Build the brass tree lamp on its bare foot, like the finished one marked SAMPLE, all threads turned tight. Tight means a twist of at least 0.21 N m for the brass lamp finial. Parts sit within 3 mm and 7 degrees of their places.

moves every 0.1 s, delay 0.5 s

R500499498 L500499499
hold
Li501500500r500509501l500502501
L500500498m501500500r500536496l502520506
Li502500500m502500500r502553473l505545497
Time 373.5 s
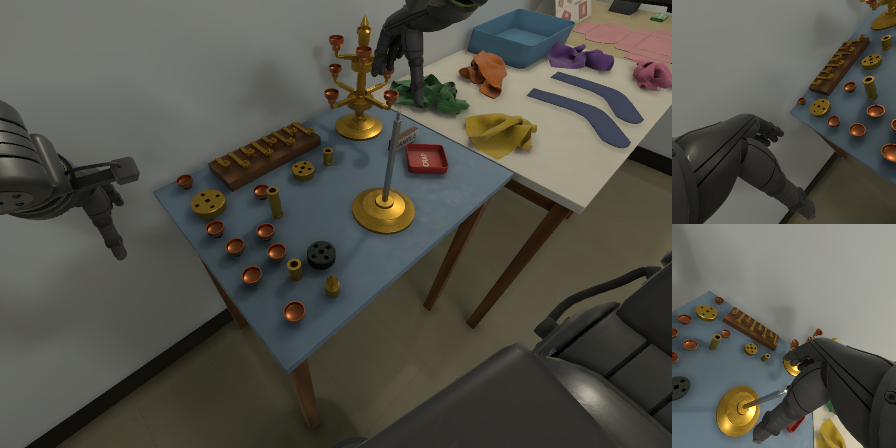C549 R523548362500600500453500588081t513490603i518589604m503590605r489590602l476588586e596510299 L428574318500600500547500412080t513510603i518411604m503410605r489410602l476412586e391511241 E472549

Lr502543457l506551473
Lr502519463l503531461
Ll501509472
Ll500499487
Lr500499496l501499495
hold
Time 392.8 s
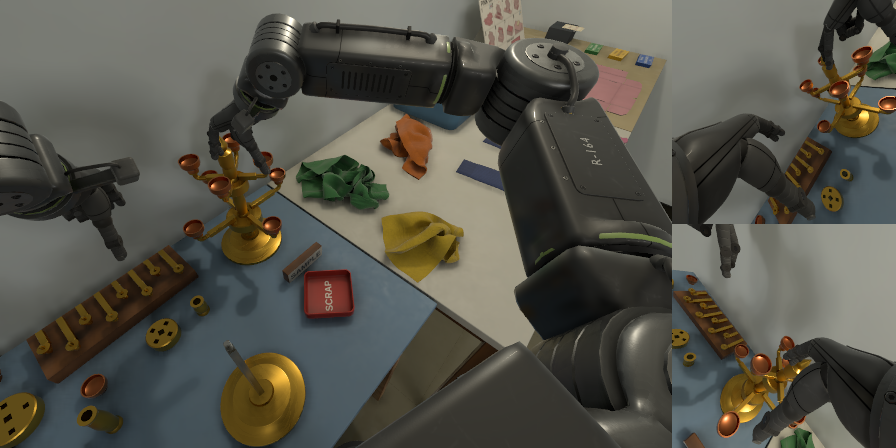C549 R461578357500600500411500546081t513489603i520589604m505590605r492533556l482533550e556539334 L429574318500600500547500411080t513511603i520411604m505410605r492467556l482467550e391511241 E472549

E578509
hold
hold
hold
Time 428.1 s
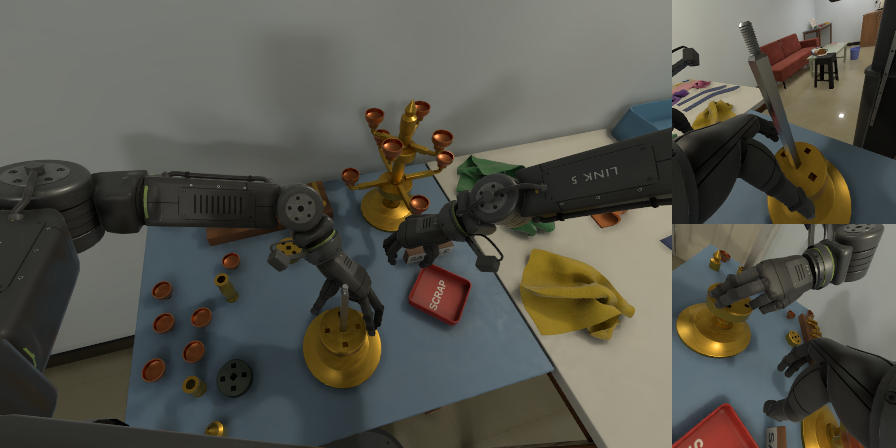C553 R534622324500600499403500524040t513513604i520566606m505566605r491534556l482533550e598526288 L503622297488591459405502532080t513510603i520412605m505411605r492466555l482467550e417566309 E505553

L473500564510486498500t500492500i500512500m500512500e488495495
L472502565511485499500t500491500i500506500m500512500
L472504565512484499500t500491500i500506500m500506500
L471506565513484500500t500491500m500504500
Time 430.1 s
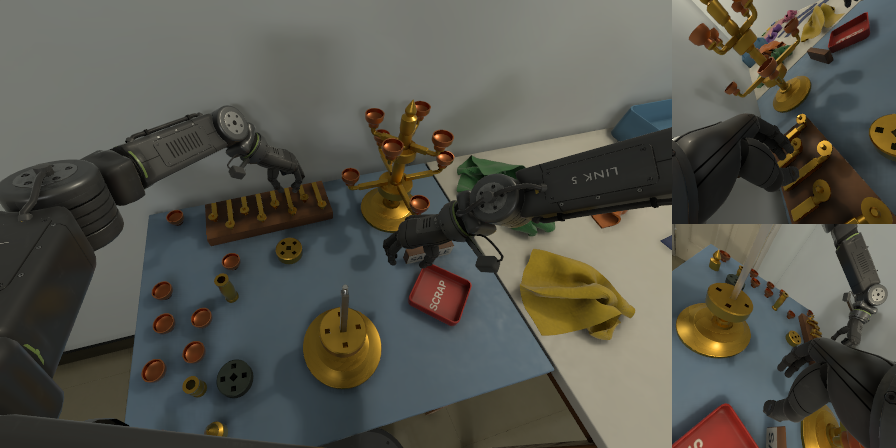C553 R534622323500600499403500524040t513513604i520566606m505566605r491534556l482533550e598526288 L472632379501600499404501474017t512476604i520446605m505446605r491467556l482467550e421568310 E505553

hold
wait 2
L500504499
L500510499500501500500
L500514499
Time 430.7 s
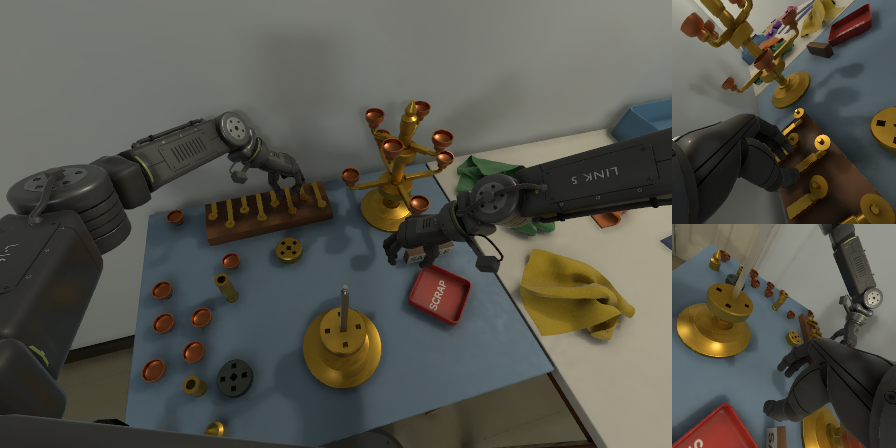C553 R534622323500600499403500524040t513513604i520566606m505566605r491534556l482533550e598526288 L472635380500600500404500473018t512476604i520445605m505446605r491467556l482467550e422569310 E505553

L500515499
L500515499
L500514498
L500510498
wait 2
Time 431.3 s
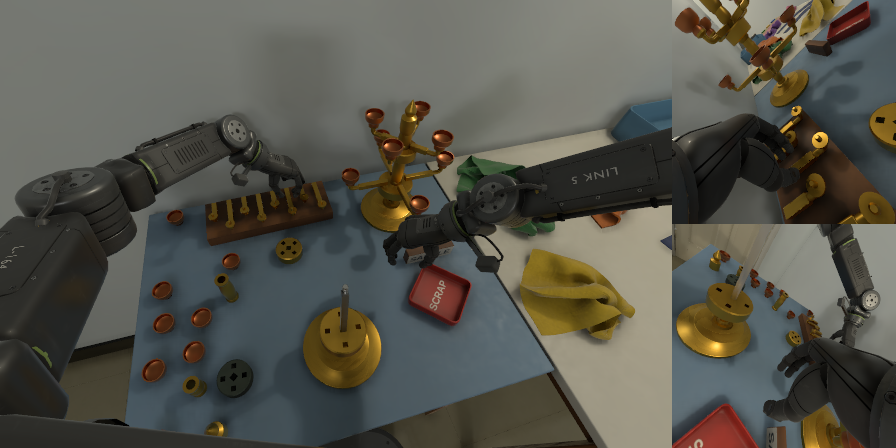C553 R534622323500600499403500524040t513513604i520566606m505566605r491534556l482533550e598526288 L472637380500600500404500474018t512476604i520445605m505446605r491467556l482467550e424571310 E505553

hold
hold
Lt500495500i500504500m500505500
hold
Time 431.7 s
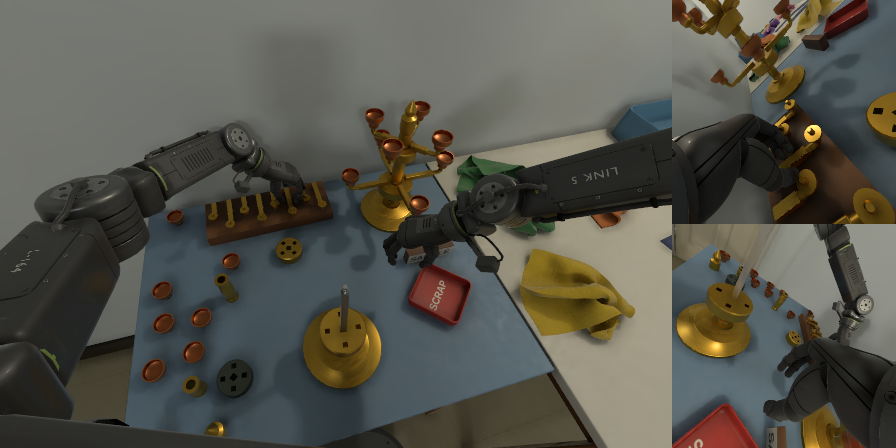C553 R534622323500600499403500524040t513513604i520566606m505566605r491534556l482533550e598526288 L472642380501600500403500474018t512476604i520446605m505446605r491467556l482467550e426574310 E505553

Lt500495500i500504500m500505500
Lt500495500i500505500m500505500
Lt501500500m500501500
Lt500498499i499501500m500502499
Lt501492498i499501499m500503498r500500499
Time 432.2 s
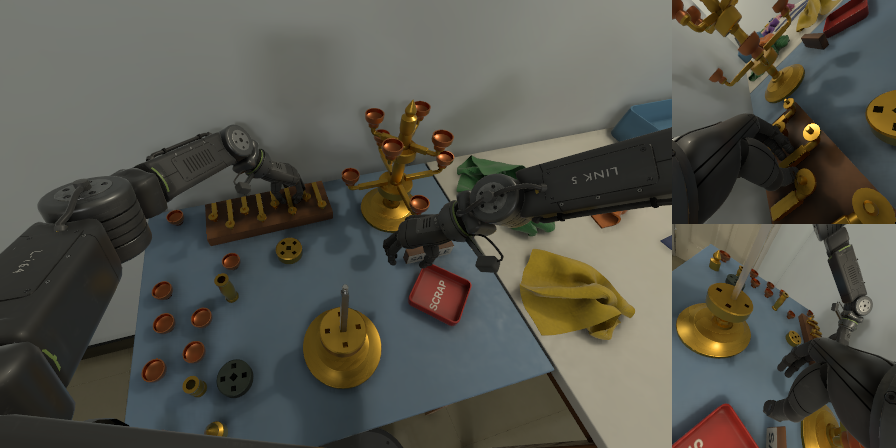C553 R534622323500600499403500524040t513513604i520566606m505566605r491534556l482533550e598526288 L472642380500600500403500474014t512474604i520447605m505448605r491467556l482467550e427574310 E505553

Lt501487496i499503498m500505497r500500497l500500498
Lt501486495i499505498m500506497
Lt501487496l501500498
L500497498t501488496i499506498r500500498l501499498
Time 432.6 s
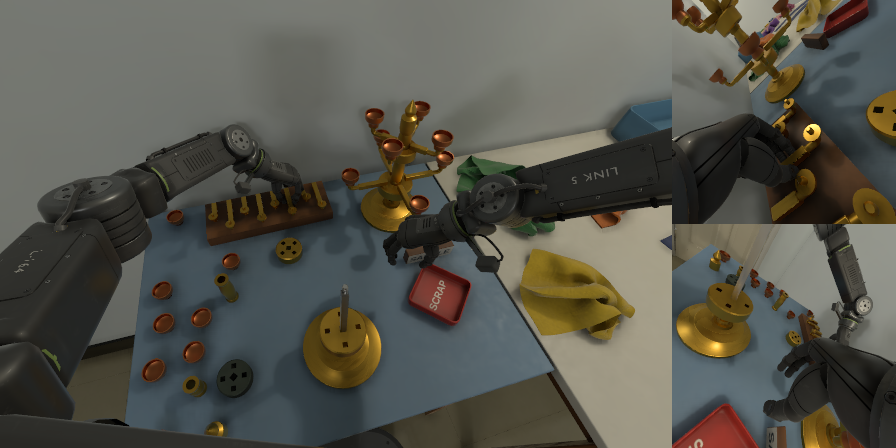C553 R534622323500600499403500524040t513513604i520566606m505566605r491534556l482533550e598526288 L472642380500600500403500474010t513473605i521451606m505451606r491467556l482467550e427574310 E505553

L500492498r500500498
L500486499r500500498l500500498e496490502
L500483499r500500498l500500498
L500481499
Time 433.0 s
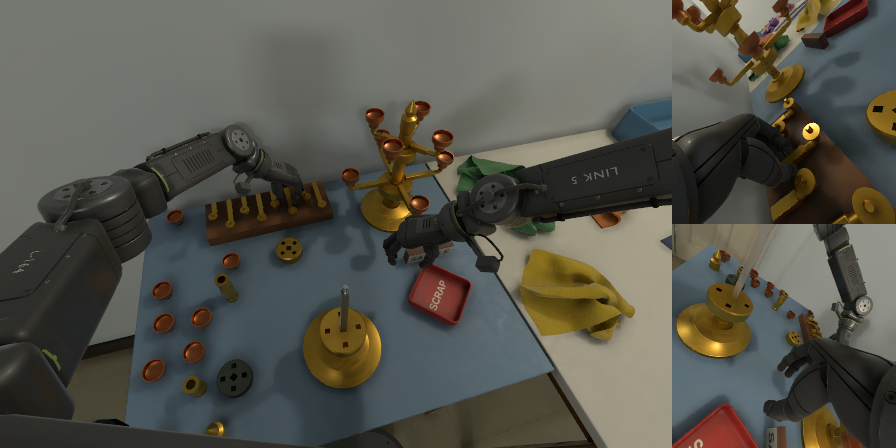C553 R534622323500600499403500524040t513513604i520566606m505566605r491534556l482533550e598526288 L472642380500600500403500474007t513471604i520450605m506451605r491467553l482467548e427574310 E505553

L500482498r500499498l500500498
L501479495
L503476490
L508474480r500499499l500499499
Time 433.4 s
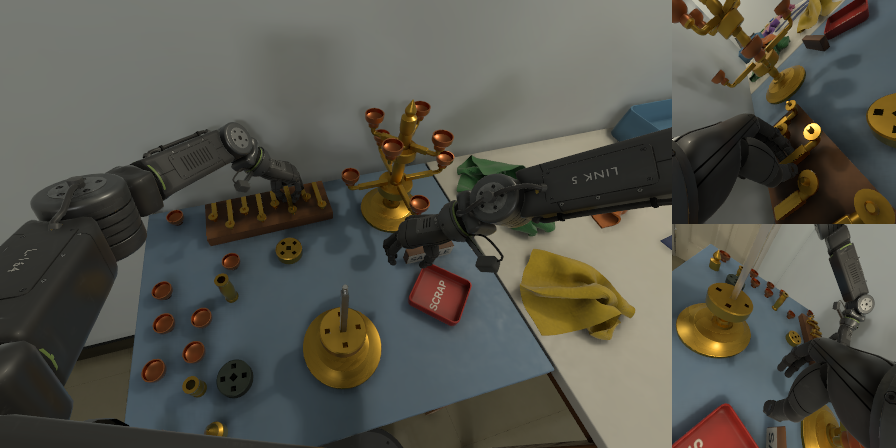C553 R534622323500600499403500524040t513513604i520566606m505566605r491534556l482533550e598526288 L472640380500600500403500474007t513471604i520451605m506451605r492467551l482466546e425573310 E505553

L513475466
L518477453
L522480444e468480487
L523484440r500499499e473481488
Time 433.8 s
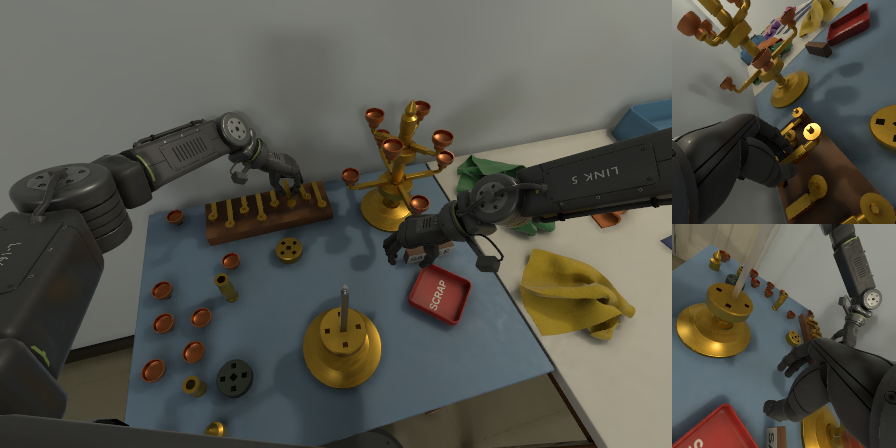C553 R534622323500600499403500524040t513513604i520566606m505566605r491534556l482533550e598526288 L472634379500600500403500474007t513471604i520451605m506451605r492466549l482466544e423569310 E505553

L523488441e479483490
L521491448e484486492
L517493457
L512495470
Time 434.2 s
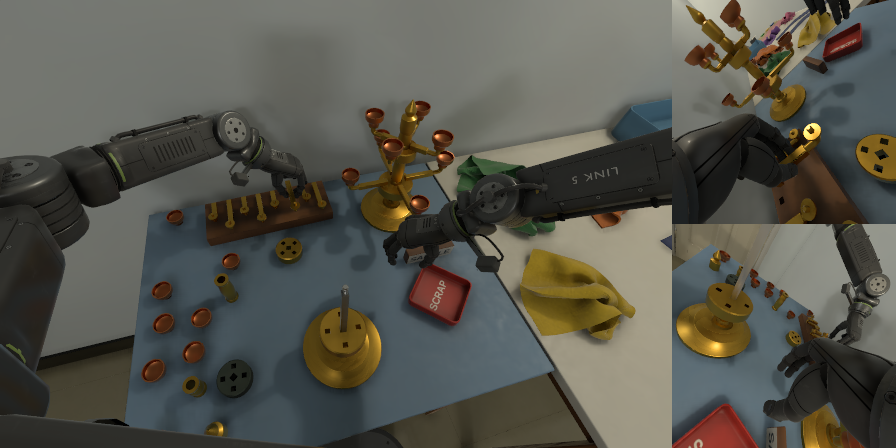C553 R534622323500600499403500524040t513513604i520566606m505566605r491534556l482533550e598526288 L476627369500600501404500474007t513471604i520451605m506451605r492465548l482465543e413564308 E505553

L507497482
hold
hold
L500499498
